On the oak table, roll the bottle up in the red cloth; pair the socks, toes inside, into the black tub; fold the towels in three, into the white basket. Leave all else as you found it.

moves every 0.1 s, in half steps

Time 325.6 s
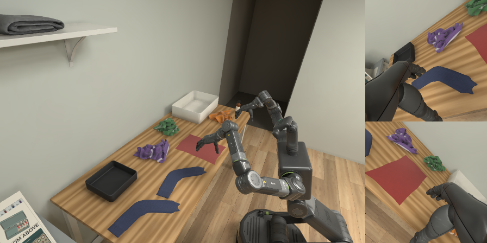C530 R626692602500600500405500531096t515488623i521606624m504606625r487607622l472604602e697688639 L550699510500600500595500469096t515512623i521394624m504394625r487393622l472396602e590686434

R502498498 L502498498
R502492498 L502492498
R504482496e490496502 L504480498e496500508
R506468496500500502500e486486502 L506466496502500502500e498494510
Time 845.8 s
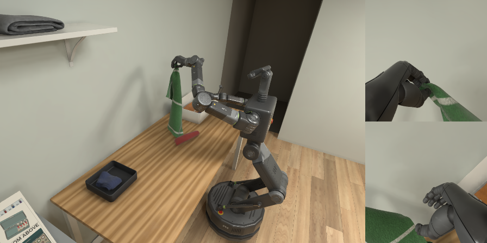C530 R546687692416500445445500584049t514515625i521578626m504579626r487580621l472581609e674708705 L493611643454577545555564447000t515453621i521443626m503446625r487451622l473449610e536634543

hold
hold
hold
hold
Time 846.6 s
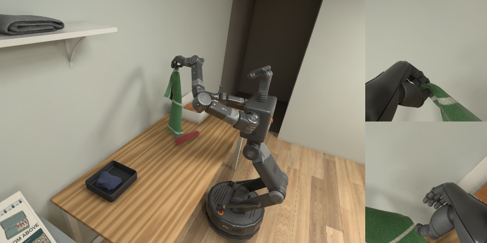C530 R546687692416500445445500584049t514515625i521578626m504579626r487580621l472581609e674708705 L493611643454577545555564447000t515453621i521443626m503446625r487451622l473449610e536634543

hold
hold
hold
hold
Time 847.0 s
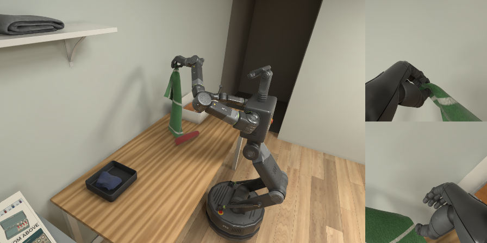C530 R546687692416500445445500584049t514515625i521578626m504579626r487580621l472581609e674708705 L493611643454577545555564447000t515453621i521443626m503446625r487451622l473449610e536634543

hold
hold
hold
hold
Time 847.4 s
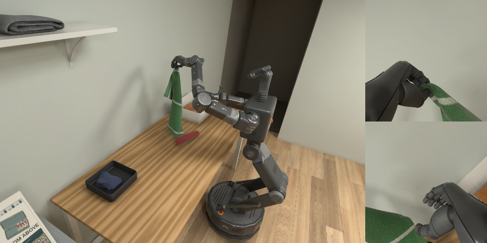C530 R546687692416500445445500584049t514515625i521578626m504579626r487580621l472581609e674708705 L493611643454577545555564447000t515453621i521443626m503446625r487451622l473449610e536634543

hold
hold
hold
hold
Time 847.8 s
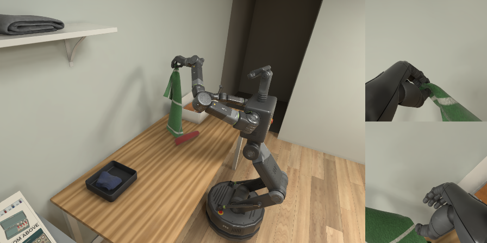C530 R546687692416500445445500584049t514515625i521578626m504579626r487580621l472581609e674708705 L493611643454577545555564447000t515453621i521443626m503446625r487451622l473449610e536634543

hold
hold
hold
hold
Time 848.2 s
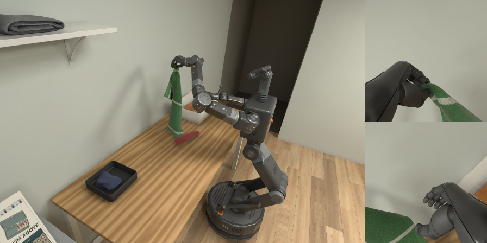C530 R546687692416500445445500584049t514515625i521578626m504579626r487580621l472581609e674708705 L493611643454577545555564447000t515453621i521443626m503446625r487451622l473449610e536634543

hold
hold
hold
hold
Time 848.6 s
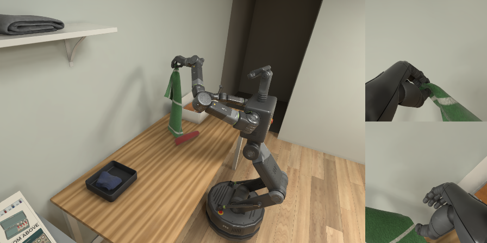C530 R546687692416500445445500584049t514515625i521578626m504579626r487580621l472581609e674708705 L493611643454577545555564447000t515453621i521443626m503446625r487451622l473449610e536634543

hold
hold
hold
hold
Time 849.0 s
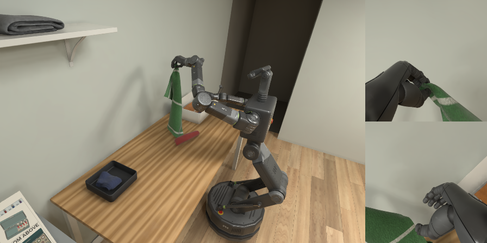C530 R546687692416500445445500584049t514515625i521578626m504579626r487580621l472581609e674708705 L493611643454577545555564447000t515453621i521443626m503446625r487451622l473449610e536634543

hold
hold
hold
hold
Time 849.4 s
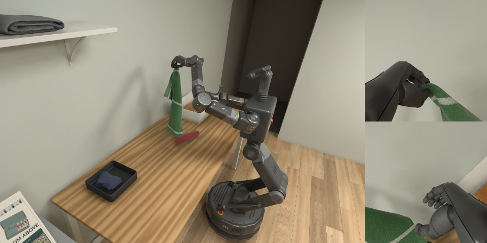C530 R546687692416500445445500584049t514515625i521578626m504579626r487580621l472581609e674708705 L493611643454577545555564447000t515453621i521443626m503446625r487451622l473449610e536634543

hold
hold
hold
hold
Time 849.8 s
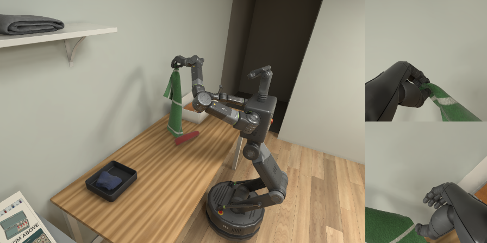C530 R546687692416500445445500584049t514515625i521578626m504579626r487580621l472581609e674708705 L493611643454577545555564447000t515453621i521443626m503446625r487451622l473449610e536634543

hold
hold
hold
hold
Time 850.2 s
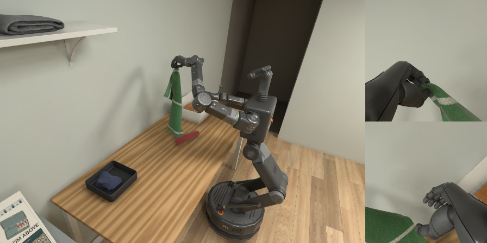C530 R546687692416500445445500584049t514515625i521578626m504579626r487580621l472581609e674708705 L493611643454577545555564447000t515453621i521443626m503446625r487451622l473449610e536634543

hold
hold
hold
hold
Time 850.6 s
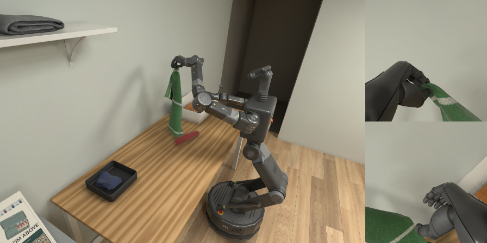C530 R546687692416500445445500584049t514515625i521578626m504579626r487580621l472581609e674708705 L493611643454577545555564447000t515453621i521443626m503446625r487451622l473449610e536634543

hold
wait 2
R500496498500498502500 L504486496500502502500
R502494500500496502500 L506472494502504502500
R502492502500492502500 L510456494502506502500e510478500
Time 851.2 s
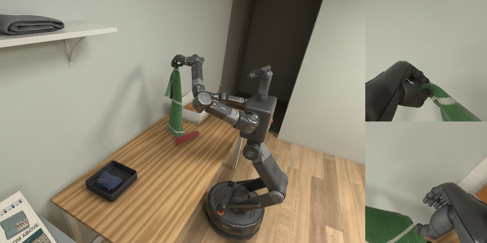C530 R546687692417499444444500583049t514515625i521578626m504579626r487580621l472581609e675707705 L494608643454576546554565446000t515453621i521443626m503446625r487451622l473449610e537634543

R502492504500490502500 L512450494504508502500
R500490504498488502500 L512446494504508504500
R502492504498488502500 L512450494504510504500
R502490504498488502500 L512454492504512504500
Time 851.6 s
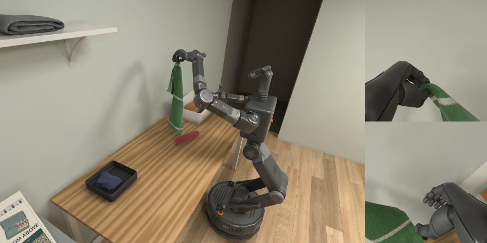C530 R546686693422498438438500578049t514515625i521578626m504579626r487580621l472581609e675701708 L496599643455574550549567444000t515453621i521443626m503446625r487451622l473449610e539630544

R502490506498488502500 L514460492504512504500
R500488506498486502500 L516466492504514502500
R500490506498484502500 L518474492504518502500
R500490506498484504500 L522478492504522502500
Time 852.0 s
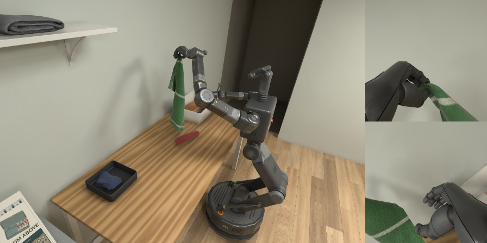C530 R546684694428495431430500572049t514515625i521578626m504579626r487580621l472581609e675692712 L499593642460572556542569441000t515453621i521443626m503446625r487451622l473449610e539629544

R500488508496484504500 L524480491504524504500
R500486510496482504500 L528480491504526504500
R500486512496480502500 L528482491504530502500
R500488510496480502500 L532484491504532502500
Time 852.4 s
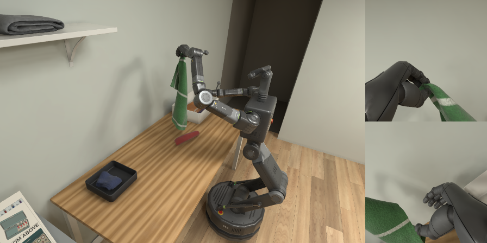C530 R546682696437491423422500563049t514515625i521578626m504579626r487580621l472581609e673681715 L505590642469570564530571436000t515453621i521443626m503446625r487451622l473449610e538630543

R498488508496478502500 L532484491504534502500
R498488506496478504500 L534486491506534502500
R498486506496478504500 L534490493506534500500
R498488506496480502500 L534494493504532500500
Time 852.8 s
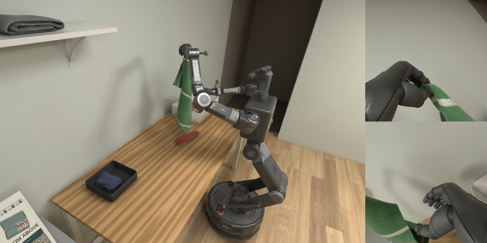C530 R546680698449487415414500551049t514515625i521578626m504579626r487580621l472581609e668677716 L511588641484568572515574434000t515453621i521444626m503446625r487451622l473449610e537634544

R498486504496482502500 L534494493504532500500
R500486502496482502500 L534496493504530500500e496510512
R500488502496482502500 L534496493504530500500t506467479e498510510
R500486502496482502500 L536498493504530500500
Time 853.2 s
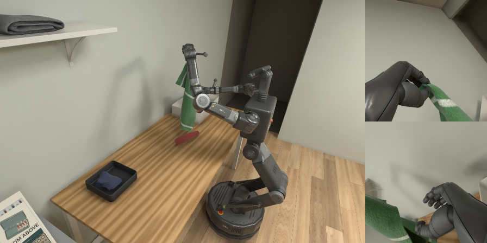C530 R547678699460485410409500540049t514515625i521578626m504579626r487580621l472581609e664675716 L518588641498566575501575434000t515453621i521444626m503446625r487451622l473449610e536636546

R498488500496482502500 L536498493504530500500
R498484502496482502500 L536498495506530500500
R498486502496482502500 L538498495506530500500
R500486502496484502500 L538500495504528498500
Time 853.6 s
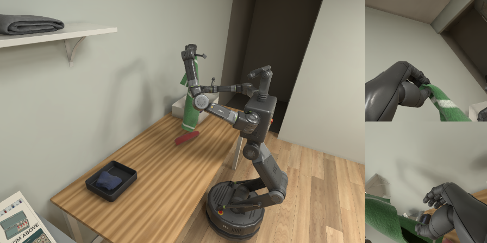C530 R547675700471481406404500529049t514515625i521578626m504579626r487580621l472581609e658674716 L525588640513563576489577438000t515453621i521444626m503446625r487451622l473449610e536638549

R500486500496484502500 L538498493504528498500
R500486500496484500500 L538498495504528498500
R500486498496482500500 L538498495506528498500
R498488498496484500500 L536500495506528498500m502512494
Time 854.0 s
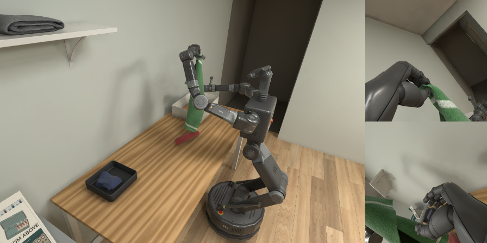C530 R547673700482479404402500518049t514515625i521578626m504579626r487580621l472581609e653674716 L533588640528561574479579443000t515453622i521444626m503446625r487451622l473449610e536640554

R498486498496484502500r500499500 L534500495504528498500
R498488498496486502500e466492493 L532498495504526500500
R500486498496486502500e466484493 L532498497504526500500
R500488496496486500500e466480493 L530498497504524498500
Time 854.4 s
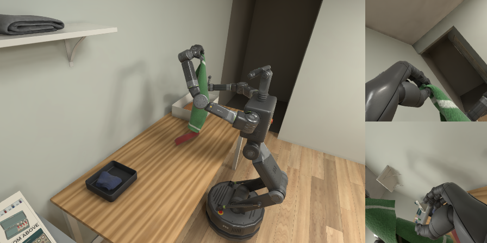C530 R547671700491476403400500509049t514515625i521578626m504579626r487579621l472581609e646673714 L539588640541559570470581450000t515453622i522444626m505446625r487451622l473449610e537641558

R500488496496488500500t501501500m500499500l500499500e464482495 L528500497502524498500
R498490496496488500500e466480491 L528500495502524498500
R500488496498488500500e466482491 L528500497502524498500
R500488496498486500500e462482487 L528502497504524498500
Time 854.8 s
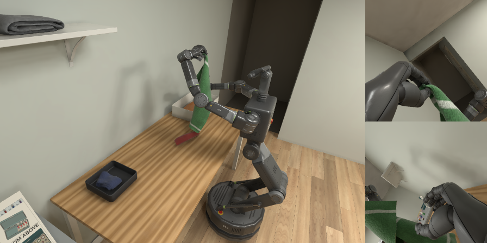C530 R547670700499474404400500501048t515516625i521578626m504578626r487579621l472580609e640669713 L545588640552557563464582456000t515453622i522444626m505446625r487451622l473449610e538641563

R500488496496488500500i500499500e464482487 L526504497502524496500
R500490496496488500500e464482485 L526504497502522496500
R500488494496488500500e462484485 L526502497502522498500
R500492494498488500500e460488483 L524504497502520498500
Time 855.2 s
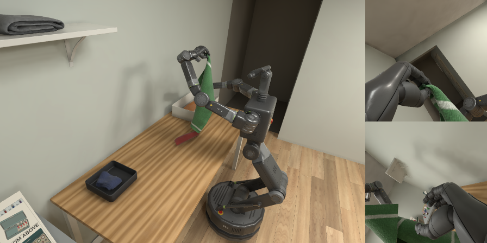C530 R547668700506471404400500494047t515516625i521578626m504578626r487579621l472580609e634665711 L549589640561555557460583462000t515453622i522444626m505446625r487451622l473449610e540641568

R500490496498490500500r500499500e464488483 L522502498502520498500
R502490496498490500500e466486481 L520502498502518498500
R502490496498492500500e470488483 L520502498502516498500
R502492496498492500500e468494483 L518502496502514498500
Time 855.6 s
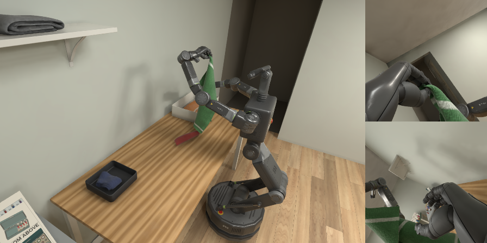C530 R547667700512470405401500487047t515516625i521578626m504578626r487578621l472580609e628662708 L553590640568554550457584468000t515453622i522444626m505446625r487451622l473449610e542641572

R502492496498494500500e472494485 L514502496502512498500
L510500496
L506498496500504500500
hold
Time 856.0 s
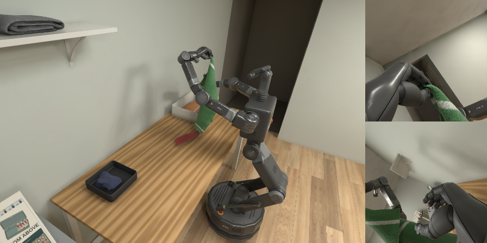C530 R547666700515469406401500485047t515516625i521578626m504578626r487578621l472580609e625661706 L555590640571553546456585471000t515453622i522444626m505446625r487451622l473449610e543641574

L502498496
hold
hold
hold
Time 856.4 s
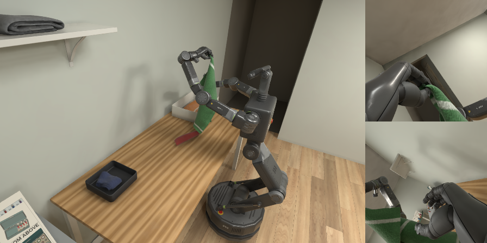C530 R547666700515469406401500485047t515516625i521578626m504578626r487578621l472580609e625661706 L555590640571553546456585471000t515453622i522444626m505446625r487451622l473449610e543641574

hold
hold
hold
hold
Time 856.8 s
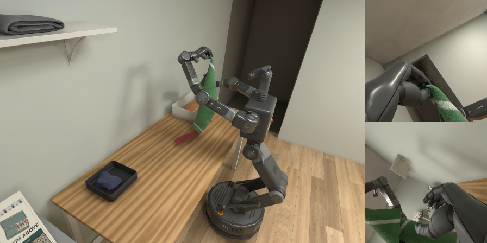C530 R547666700515469406401500485047t515516625i521578626m504578626r487578621l472580609e625661706 L555590640571553546456585471000t515453622i522444626m505446625r487451622l473449610e543641574

hold
hold
hold
hold
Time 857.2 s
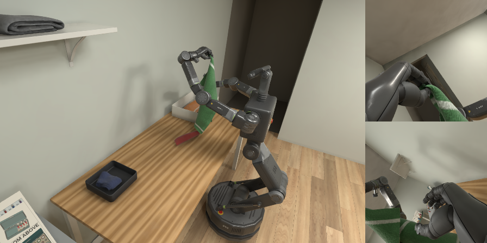C530 R547666700515469406401500485047t515516625i521578626m504578626r487578621l472580609e625661706 L555590640571553546456585471000t515453622i522444626m505446625r487451622l473449610e543641574

hold
hold
hold
hold
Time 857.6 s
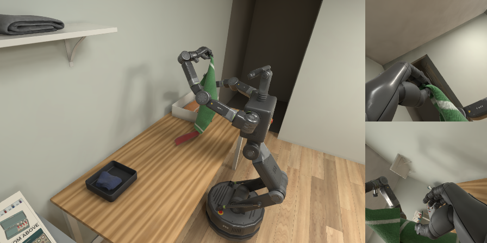C530 R547666700515469406401500485047t515516625i521578626m504578626r487578621l472580609e625661706 L555590640571553546456585471000t515453622i522444626m505446625r487451622l473449610e543641574

hold
hold
hold
hold
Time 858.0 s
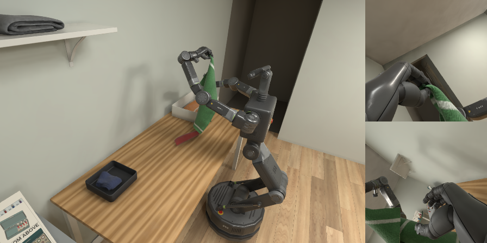C530 R547666700515469406401500485047t515516625i521578626m504578626r487578621l472580609e625661706 L555590640571553546456585471000t515453622i522444626m505446625r487451622l473449610e543641574

hold
hold
hold
hold
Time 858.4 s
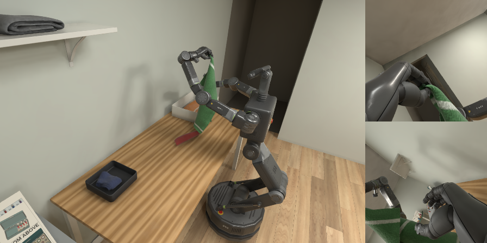C530 R547666700515469406401500485047t515516625i521578626m504578626r487578621l472580609e625661706 L555590640571553546456585471000t515453622i522444626m505446625r487451622l473449610e543641574

hold
hold
hold
hold
hold
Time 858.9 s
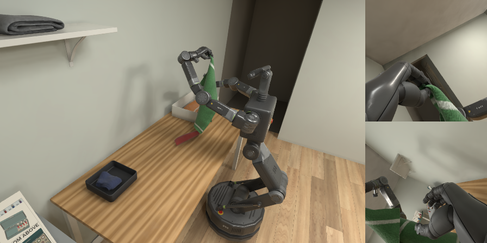C530 R547666700515469406401500485047t515516625i521578626m504578626r487578621l472580609e625661706 L555590640571553546456585471000t515453622i522444626m505446625r487451622l473449610e543641574

hold
hold
hold
hold
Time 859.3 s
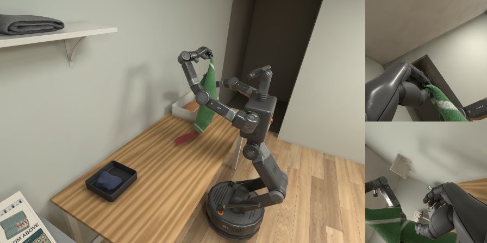C530 R547666700515469406401500485047t515516625i521578626m504578626r487578621l472580609e625661706 L555590640571553546456585471000t515453622i522444626m505446625r487451622l473449610e543641574

hold
hold
hold
hold
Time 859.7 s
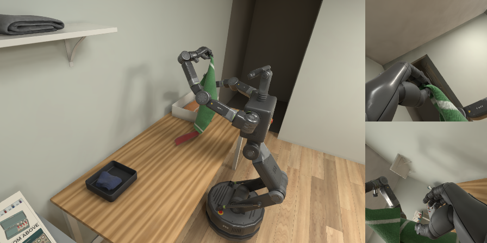C530 R547666700515469406401500485047t515516625i521578626m504578626r487578621l472580609e625661706 L555590640571553546456585471000t515453622i522444626m505446625r487451622l473449610e543641574

hold
hold
hold
L508502492
L512508490
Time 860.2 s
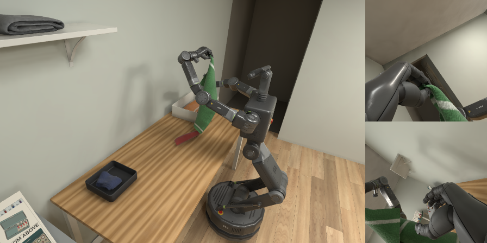C530 R547666700515469406401500485047t515516625i521578626m504578626r487578621l472580609e625661706 L556590640571553546456585471000t515453622i522444626m505446625r487451622l473449610e543642574

L516512488500502500500
L516514486
L522516484502504500500
L524518481502504500500
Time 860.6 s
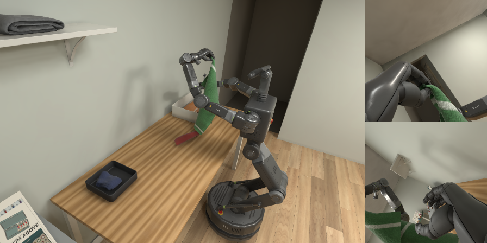C530 R547666700515469406401500485047t515516625i521578626m504578626r487578621l472580609e625661706 L558593638572553545455585471000t515453621i522444626m505446625r487451622l473449610e540648572

L526520479500504500500
L524520479500504500500e488532486
L524520479500504500500
L524520481500504500500
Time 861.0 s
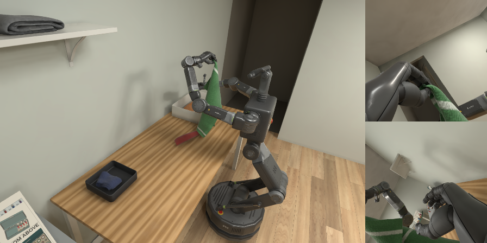C530 R547666700515469406401500485047t515516625i521578626m504578626r487578621l472580609e625661706 L563598635573553544455585473000t515453621i522444626m505446625r487451622l473449610e538654570

L526518481500504500500
L524518483500504500500
L522518484500504500500
L520516484
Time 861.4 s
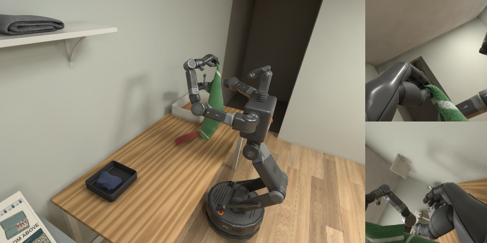C530 R547666700515469406401500485047t515516625i521578626m504578626r487578621l472580609e625661706 L567602632574553542454585473000t515453621i522444626m505446625r487451622l473449610e537660569

L518514486500502500500
L514510488500502500500
L510506492
L504500494
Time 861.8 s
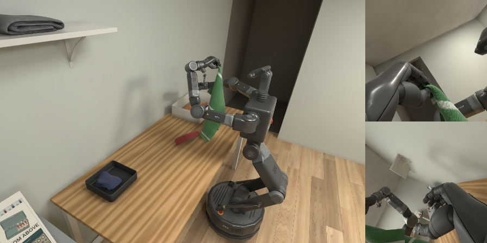C530 R547666700515469406401500485047t515516625i521578626m504578626r487578621l472580609e625661706 L570604631574553541454585474000t515453621i522444626m505446625r487451622l473449610e536663568

hold
hold
hold
hold
